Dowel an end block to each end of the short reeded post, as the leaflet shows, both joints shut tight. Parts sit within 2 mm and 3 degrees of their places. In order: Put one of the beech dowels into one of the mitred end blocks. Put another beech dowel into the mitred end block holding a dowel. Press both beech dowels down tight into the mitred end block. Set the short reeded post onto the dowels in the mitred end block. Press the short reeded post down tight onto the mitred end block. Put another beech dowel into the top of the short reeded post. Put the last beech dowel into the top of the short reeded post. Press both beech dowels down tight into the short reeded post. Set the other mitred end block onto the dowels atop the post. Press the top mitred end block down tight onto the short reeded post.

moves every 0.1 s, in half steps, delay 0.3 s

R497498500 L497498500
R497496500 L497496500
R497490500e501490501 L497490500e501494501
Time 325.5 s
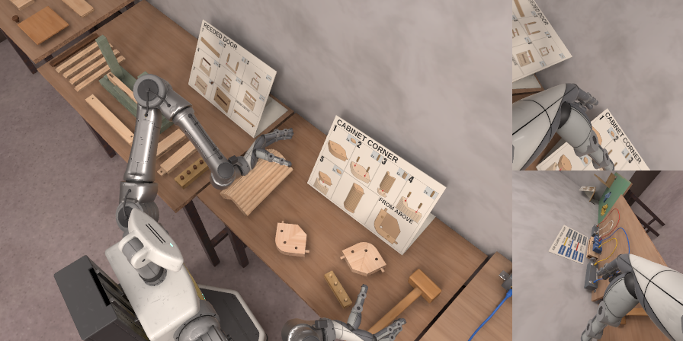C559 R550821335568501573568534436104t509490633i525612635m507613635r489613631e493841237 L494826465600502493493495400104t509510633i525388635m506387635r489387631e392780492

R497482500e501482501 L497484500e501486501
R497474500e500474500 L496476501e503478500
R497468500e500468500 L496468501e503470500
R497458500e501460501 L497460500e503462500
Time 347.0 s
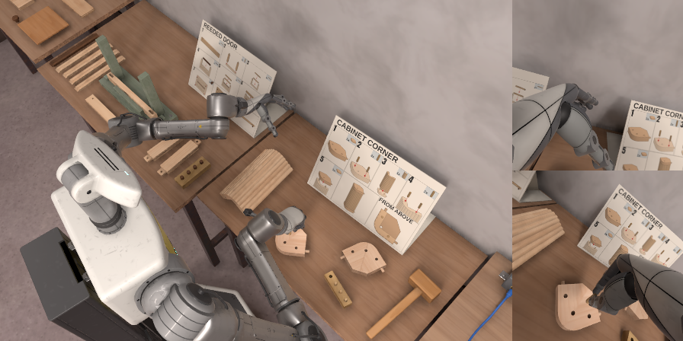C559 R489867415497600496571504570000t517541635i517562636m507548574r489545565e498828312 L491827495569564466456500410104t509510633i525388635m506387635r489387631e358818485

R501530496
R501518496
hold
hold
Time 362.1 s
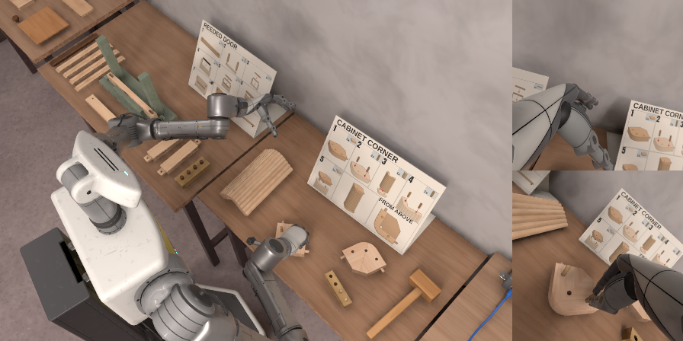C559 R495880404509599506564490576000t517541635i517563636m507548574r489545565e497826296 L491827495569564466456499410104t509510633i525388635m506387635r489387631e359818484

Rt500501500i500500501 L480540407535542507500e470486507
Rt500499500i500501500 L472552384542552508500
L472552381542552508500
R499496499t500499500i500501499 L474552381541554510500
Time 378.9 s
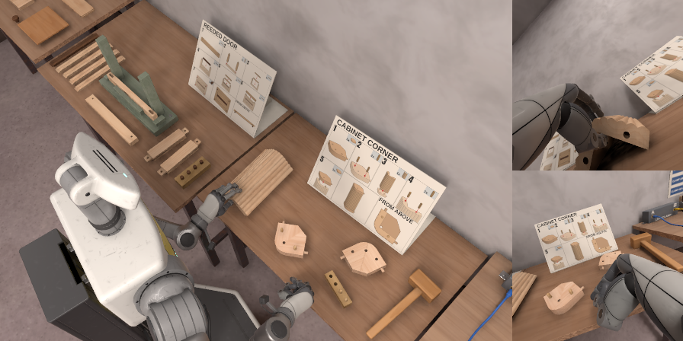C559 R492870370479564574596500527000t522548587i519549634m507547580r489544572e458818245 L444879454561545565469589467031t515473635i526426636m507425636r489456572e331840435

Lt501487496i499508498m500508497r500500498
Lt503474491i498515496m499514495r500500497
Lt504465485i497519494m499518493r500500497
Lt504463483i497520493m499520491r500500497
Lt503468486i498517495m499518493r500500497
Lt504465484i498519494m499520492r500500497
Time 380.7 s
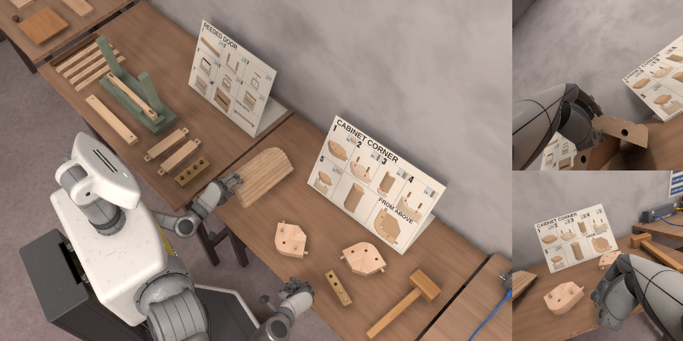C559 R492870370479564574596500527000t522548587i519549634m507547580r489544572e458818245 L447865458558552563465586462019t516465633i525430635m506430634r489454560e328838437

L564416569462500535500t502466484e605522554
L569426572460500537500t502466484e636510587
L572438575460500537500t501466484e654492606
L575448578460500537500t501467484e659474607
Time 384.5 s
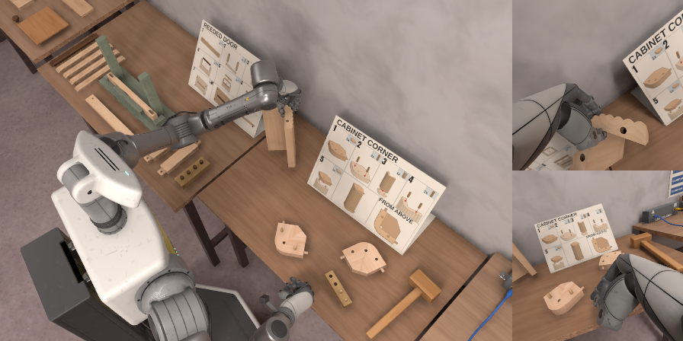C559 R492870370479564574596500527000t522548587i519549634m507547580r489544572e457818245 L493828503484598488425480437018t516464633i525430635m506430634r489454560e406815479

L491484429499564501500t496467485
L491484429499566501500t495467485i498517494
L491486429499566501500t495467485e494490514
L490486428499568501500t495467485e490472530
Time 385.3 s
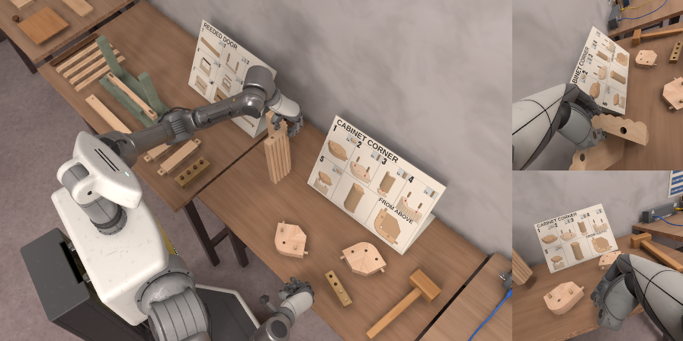C559 R492870370479564574596500527000t522548587i519549634m507547580r489544572e457818244 L491823479480598504403479513018t516464633i526430635m506430634r489454560e402813484

L489486429497566503500t494467485e521466516
L489484429497566503500t494467485
L489486429499568501500t494467485e533470507
L489486429499568501500t494468485e534458511
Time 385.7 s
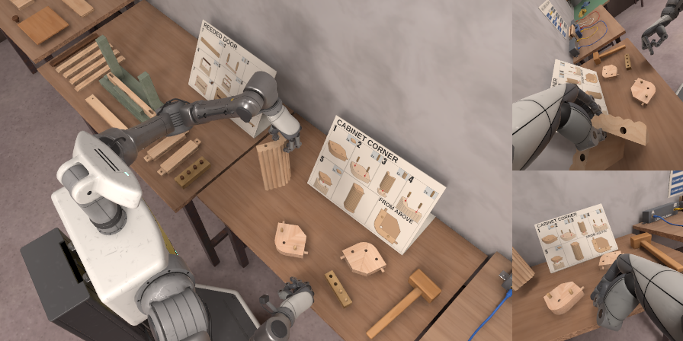C559 R492870370479564574596500527000t522548587i519549634m507547580r489544572e457818244 L489821465484598513420479556018t516464633i526430635m506430634r489454560e403807488

L489486429499566501500t494467485e538460507
L489486429499566501500t494468485e544454507
L489486429499566501500t494468485e548458500
L487486431500566500500t493467485m500515494e551454497
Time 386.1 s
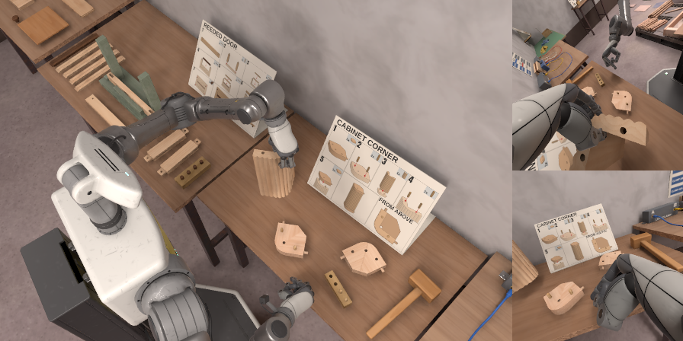C559 R493870370479564574596500527000t522548587i519549634m507547580r489544572e457818245 L487820451491598519455479587018t516464633i526430635m506430634r489454560e408801490

R497498500 L489486429500568500500t493468485e555452493
L489486432499566501500t493468485i498516494e558458484
L487484431499566501500t493468484e559450483
L487486431500566500500t493468484e562450477
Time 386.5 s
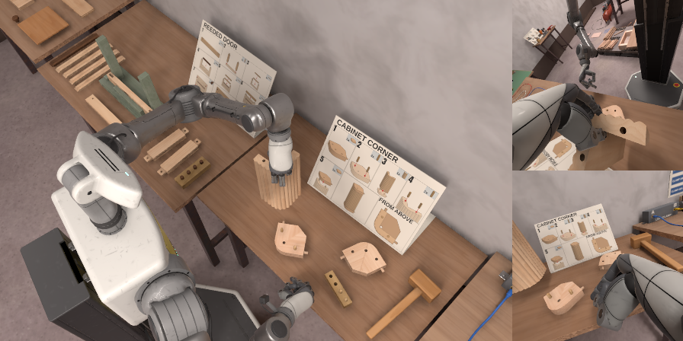C559 R493870370479564574596500527000t522548587i519549634m507547580r489544572e457818244 L485818436501598521500479598018t516464633i526430635m507430634r489454560e417792490

L487490436500564500500t493468485e559446477
L489498441501560501500t493468485e557458472
L489504449500550500500t493468485e547472470
L490508456500542500500t493468485e538472476
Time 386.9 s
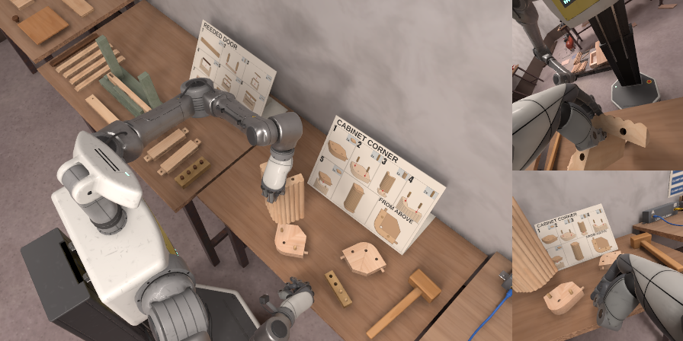C559 R493870370479564574596500527000t522548587i519549634m507547580r489544572e457818245 L484816422510598518545479587018t516464633i526431634m508430634r489454560e429783487

L491508466500534500500t492468485e532474479
L493508476500526500500t492468485e523486483
L494508483500518500500t492468485
L494510492500510500500t492468485
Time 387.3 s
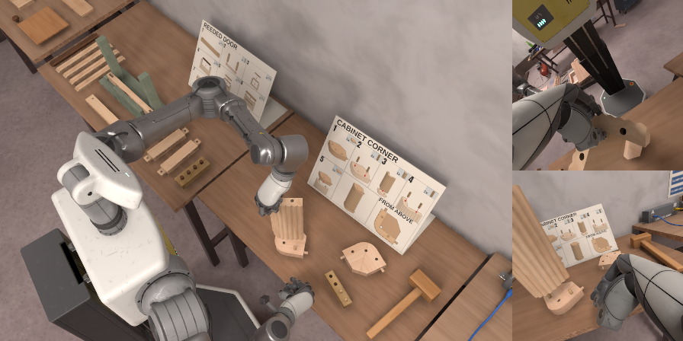C559 R493870370479564574596500527000t522548587i519549634m507547580r489544572e457818245 L482818411516598513574479564018t516464633i526431634m508430634r489454560e438776481

L496506496501504499500t492468485
L496500499t492468485
Lt492468485
Lt492468485
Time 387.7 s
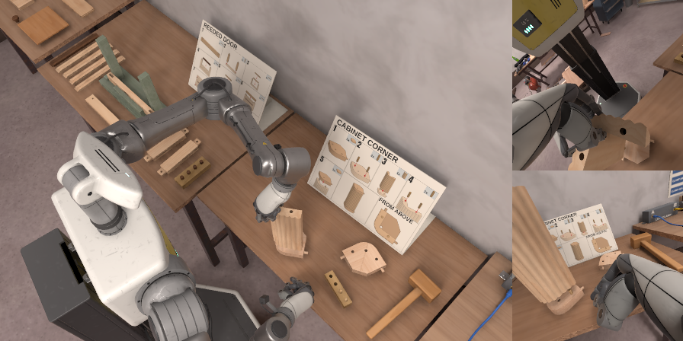C559 R493870370479564574596500527000t522548587i519549634m507547580r489544572e457818245 L482821407517598511583480553018t516464633i526431634m508430634r489454560e442775478

L497494500500500497500t492468485
Lt492468485
Lt492468485
Lt492468485
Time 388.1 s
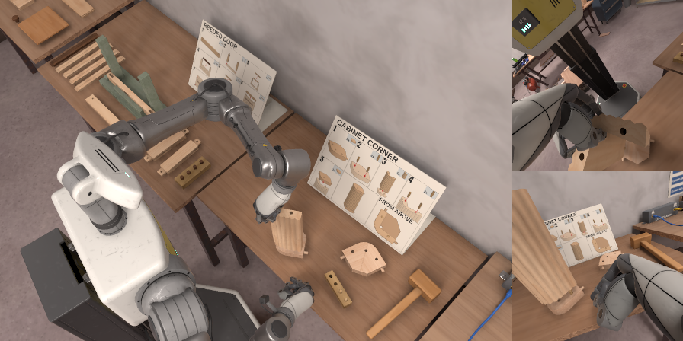C559 R493870370479564574596500527000t522548587i519549634m507547580r489544572e457818245 L482822407517598511583480552018t516464633i526431634m508430634r489454560e442776478

L494494500501500499500t492468485
Lt492468485
L496494501t492468485
Lt492468485
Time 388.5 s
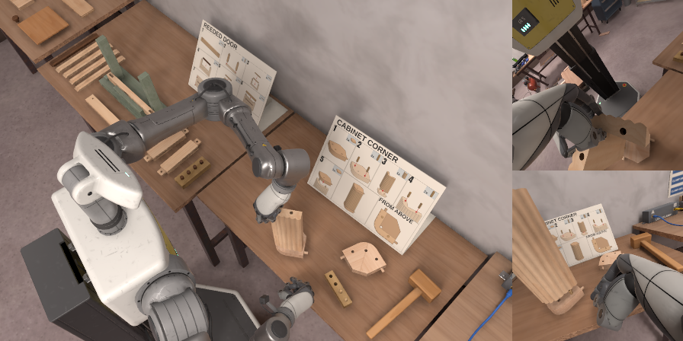C559 R493870370479564574596500527000t522548587i519549634m507547580r489544572e457818245 L482822407518598511583479552018t516464633i526431634m508430634r489454560e442776478

Lt492468485
Lt492468485
Lt492468485
L496496501t492468485
L496498501t492468485
L497502503499498499500t492468485
L497504503499496499500t493468485m499515493
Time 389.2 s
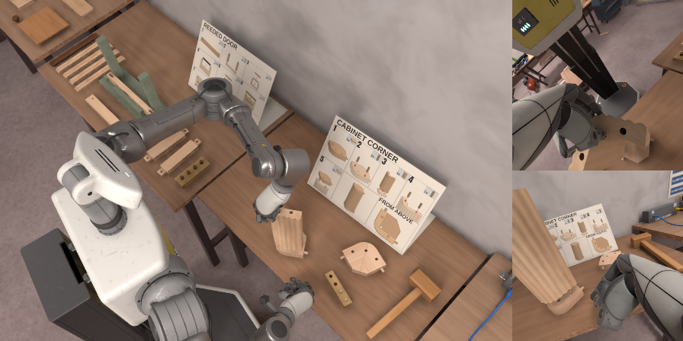C559 R493870370479564574596500527000t522548587i519549634m507547580r489544572e457818245 L482822407518598511583479552018t516464633i526431634m508430634r489454560e442776478

L497504503499496499500t493468486
L499502501499498499500t493468485
L499500501t493468485
L499500501t493468485
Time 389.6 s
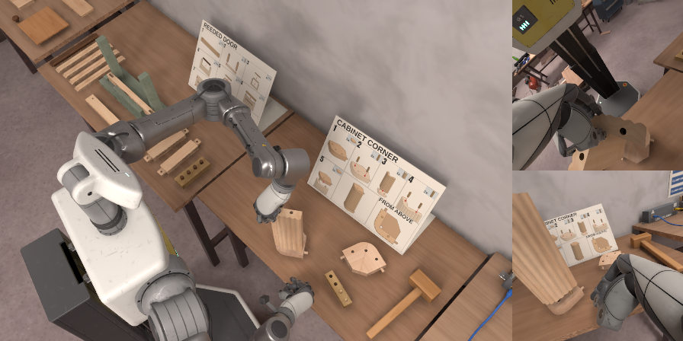C559 R493870370479564574596500527000t522548587i519549634m507547580r489544572e457818245 L482823408518598511582479554018t516464633i526431634m508430634r489454560e441777478

Lt493468485
Lt493468485
Lt493468485
Lt493468485
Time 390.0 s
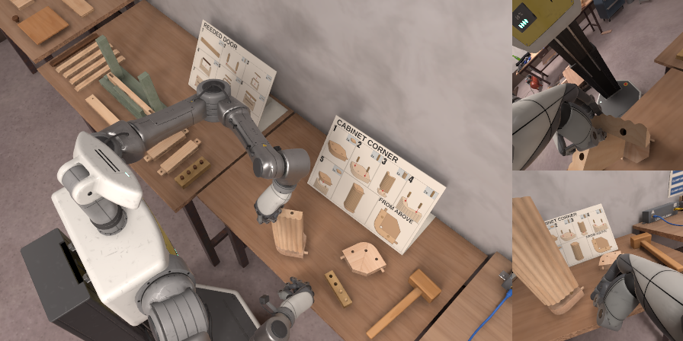C559 R493870370479564574596500527000t522548587i519549634m507547580r489544572e457818245 L482825408518598510582480554018t516464633i526431634m508430634r489454560e440778478

Lt493468485
L494494500500498497500t493468485
Lt493468486
Lt493468486
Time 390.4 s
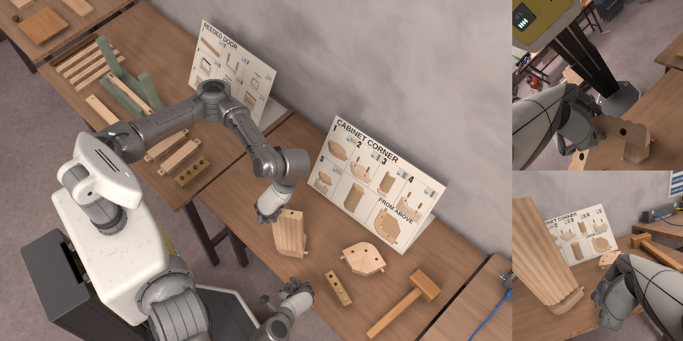C559 R492870370479564574596500527000t522548587i519549634m507547580r489544572e457818245 L482825408518598510582480554018t516464633i526431634m508430634r489454560e440778478

L497494500t493468486
L497494500499500499500t493468485
Lt493468485m498515493
L496494499500500497500t493468485
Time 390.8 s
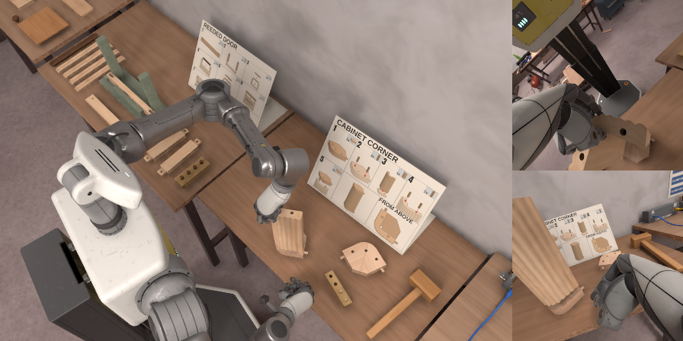C559 R492870370479564574596500527000t522548587i519549634m507547580r489544572e457818245 L482825408518598510581479555018t516464633i526431634m508430634r489454560e440778479

Lt493468485
Lt493468485
L496494501t493468485
Lt493468485
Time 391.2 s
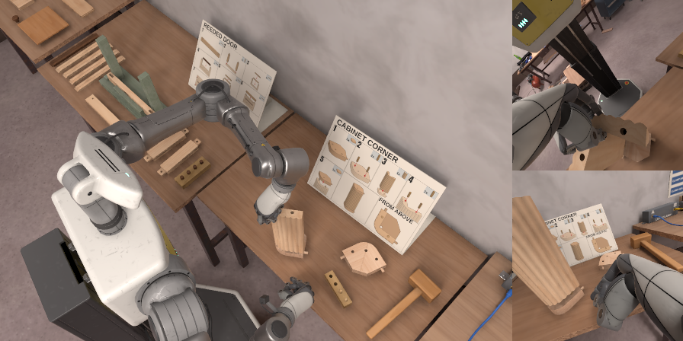C559 R493870370479564574596500527000t522548587i519549634m507547580r489544572e457818245 L482825408519598509581479555018t516464633i526431634m507430634r489454560e440778479

Lt493468485
Lt493468485
L497494500503500500500t493468485
L497494500503502500500t493468485
Lt493468485
L496494501t493468485
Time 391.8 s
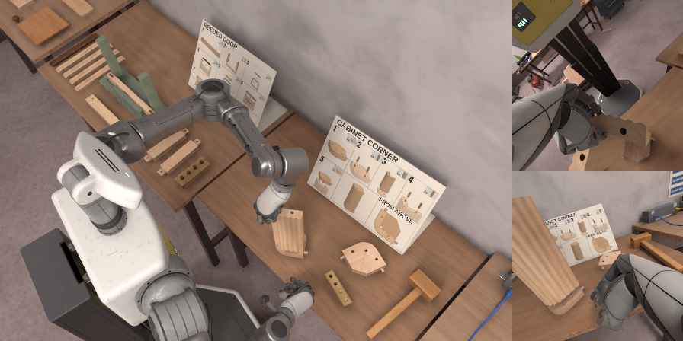C559 R493870370479564574596500527000t522548587i519549634m507547580r489544572e457818245 L482825408519598509581479555018t516464633i526431634m507430634r489454560e440778479

L496494501501500499500t493468485
Lt493468485
Lt493468485
Lt493468485
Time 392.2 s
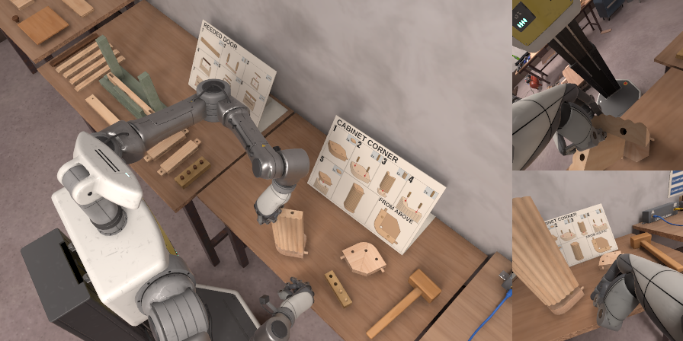C559 R493870370479564574596500527000t522548587i519549634m507547580r489544572e457818245 L482825408519598510581479554018t516464633i526431634m507430634r489454560e440778479

Lt493468485
Lt493468485
L497496500501502499500t493468485
Lt493468485
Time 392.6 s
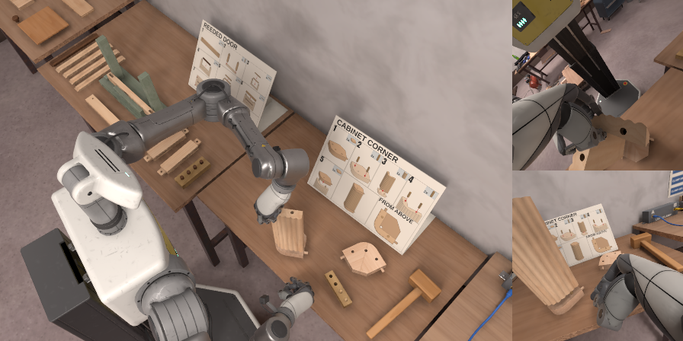C559 R493870370479564574596500527000t522548587i519549634m507547580r489544572e457818245 L482825408519598511581479554018t516464633i526431634m507430634r489454560e440778479

L499496499t493468485
Lt493468485
L496498499t493468485
L494500500t493468485
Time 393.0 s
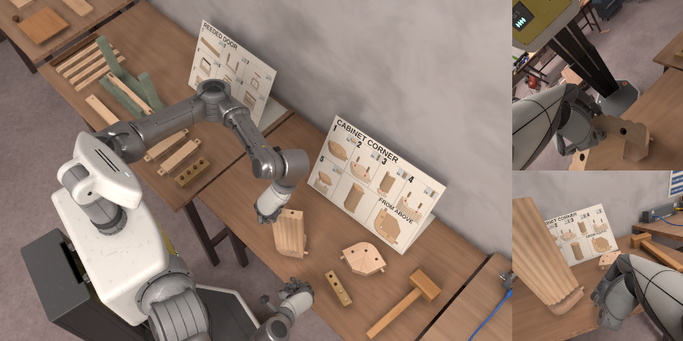C559 R492870370479564574596500527000t522548587i519549634m507547580r489544572e457818245 L482825408519598511582478553018t516464633i526431634m507430634r489454560e440778478

L494502500t493468485
L497502500t493468485
L499504501t493468485
L497508503t493468485
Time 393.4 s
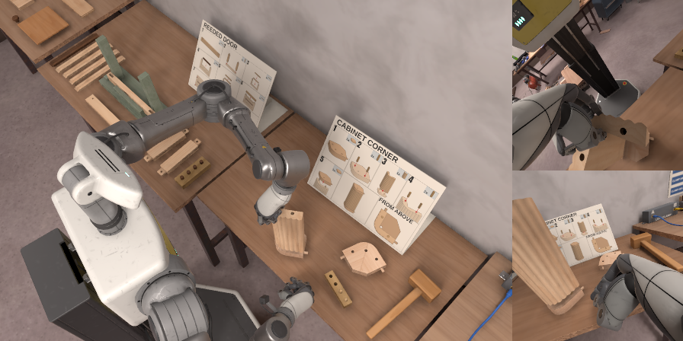C559 R493870370479564574596500527000t522548587i519549634m507547580r489544572e457818245 L482825408519598511582478553018t516464633i526431634m507430634r489454560e441778478

L497510503t493468486
Lt493468485i498515495
Lt493468485
Lt493467485
